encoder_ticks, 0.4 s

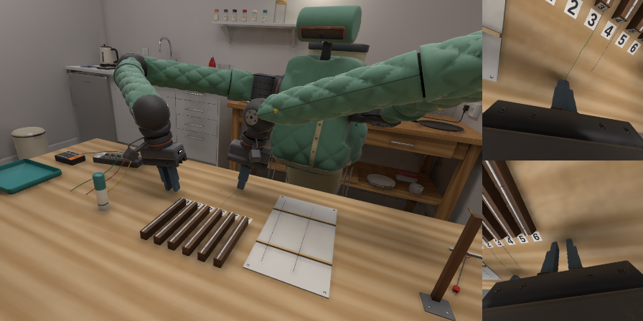R joints 102 52 -104 113 -75 79 -130, 690 -202 26, -13 16 -98, 14 -98 -17, 16. L joints 114 26 -114 126 97 -58 -66, 567 -50 29, 5 -16 -99, 33 -93 17, 0. Torso joints 483. Camera 1138 262 382, -80 -45 -39, -51 86 7
3203,2636,866,3334,1197,2942,568,16,3348,2344,750,3478,3146,1383,1302,0,483

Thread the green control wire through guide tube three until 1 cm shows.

3203,2636,866,3334,1197,2942,568,16,3345,2340,740,3474,3116,1385,1310,0,483
